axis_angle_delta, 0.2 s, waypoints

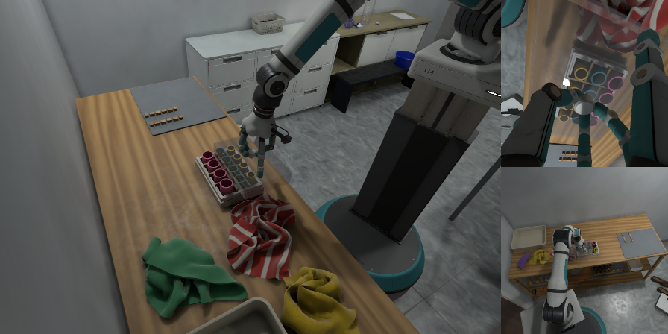R 624 -330 168, 11 -11 -99, 64 -75 16, 24, tips 0 -19 146, 100 -32 140, 12 16 146, -13 17 146, -98 -32 141. Base. Camera 1150 156 769, -54 -50 -68, -71 70 5

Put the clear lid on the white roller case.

position: 1.6 -5.0 -0.2; rotation: -0.81 -0.57 -0.11 0.4; gripper: 1.0; thumb: 0.0 1.9 -1.2; index: 0.1 0.0 0.0; middle: -1.3 -1.4 -1.1; ring: 1.3 -1.5 -1.1; little: -0.2 -0.1 -0.1
